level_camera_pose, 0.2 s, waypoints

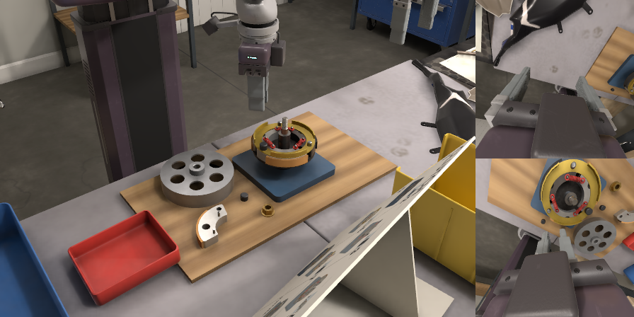R 30 468 798, 1 100 0, -23 0 -97, 21. L 346 404 961, 1 100 0, -73 1 -68, 94. Base. Camera 596, -1 60 80, 100 2 0
R508617450501600500477500403021 L586601490501600500427501432094 B500500500

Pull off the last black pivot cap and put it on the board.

R508616440501600500518500402021
